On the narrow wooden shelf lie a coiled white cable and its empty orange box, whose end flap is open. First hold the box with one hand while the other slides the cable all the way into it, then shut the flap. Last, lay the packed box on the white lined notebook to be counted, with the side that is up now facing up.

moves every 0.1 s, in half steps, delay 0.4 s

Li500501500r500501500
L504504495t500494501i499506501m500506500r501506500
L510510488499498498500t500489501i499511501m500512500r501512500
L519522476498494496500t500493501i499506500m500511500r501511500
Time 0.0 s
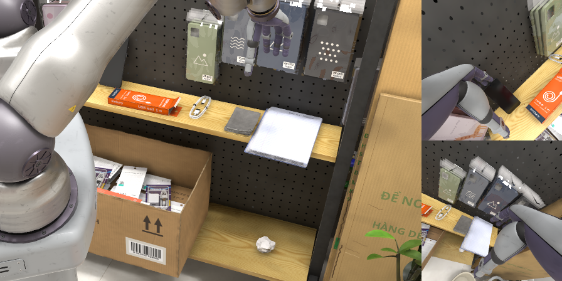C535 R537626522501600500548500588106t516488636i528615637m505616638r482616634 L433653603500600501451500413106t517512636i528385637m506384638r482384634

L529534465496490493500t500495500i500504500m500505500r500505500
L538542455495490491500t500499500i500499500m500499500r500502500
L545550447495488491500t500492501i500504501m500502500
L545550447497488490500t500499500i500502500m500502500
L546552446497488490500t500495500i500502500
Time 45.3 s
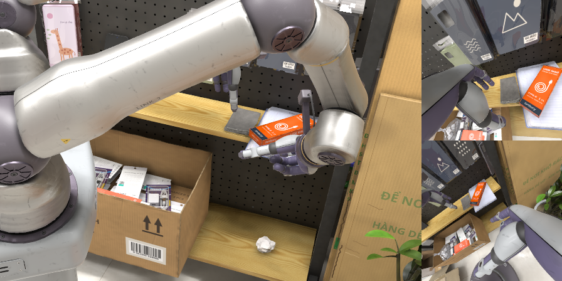C535 R538654466427556539567550555071t517488636i528614638m505537599r489531588 L524665546517599501507500400078t517496637i527401638m505401638r484401633

done
